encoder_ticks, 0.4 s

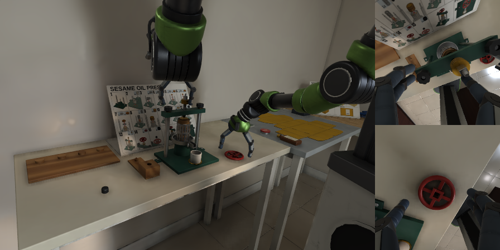R joints -3 13 62 37 -52 116, 573 -147 858, 0 0 -100, -65 -76 0, 113, tips 0 -66 146, 12 65 147, -12 65 147. L joints -3 24 81 41 -104 96, 601 124 1063, 1 1 -100, -13 -99 -1, 89, tips 0 56 145, 12 -51 146, -12 -51 147. Torso joints 816. Base. Camera -207 314 1242, 91 -27 -31, -26 -96 8
2020,2200,2759,2464,1456,3367,113,0,-66,146,12,65,147,-12,65,147,2013,2323,2975,2515,860,3143,89,0,56,145,12,-51,146,-12,-51,147,816,0,0,2048

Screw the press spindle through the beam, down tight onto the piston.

2019,2199,2760,2463,1456,3368,114,0,-66,145,12,65,146,-12,65,146,2002,2318,2983,2515,863,3154,87,0,53,145,12,-51,147,-12,-51,147,816,0,0,2048
